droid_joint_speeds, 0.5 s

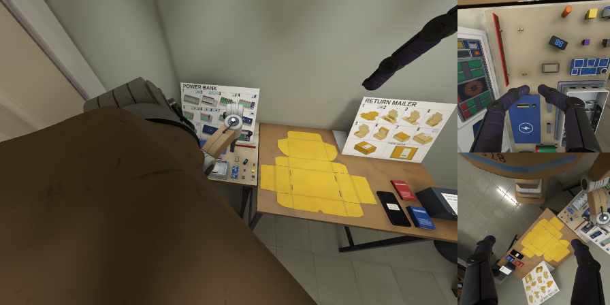R joints 162 -20 -132 58 15 95 156, 278 58 600, 0 0 -100, 0 100 0, 126, tips 0 -74 146, 0 74 147. L joints 11 12 22 87 31 -102 -3, 326 497 55, 1 2 -100, -62 -78 -2, 13, tips 0 15 146, 0 -14 147. Torso joints 674. Base. Head 60 52. Camera 51 68 684, 30 53 -79, 87 -50 0

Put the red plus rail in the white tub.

[0.01, 0.00, 0.01, 0.01, 0.00, 0.00, 0.00, 0.00, 0.000, 0.000, 0.000, 0.000, 0.000, 0.000, 0.63, 0.09, -0.02, -0.93, -0.16, 0.33, 0.09, 0.90, 0.000, 0.000, 0.000, 0.000, 0.000, 0.000, 0.000, 0.000, 0.000, 0.000, 0.00, 0.00]
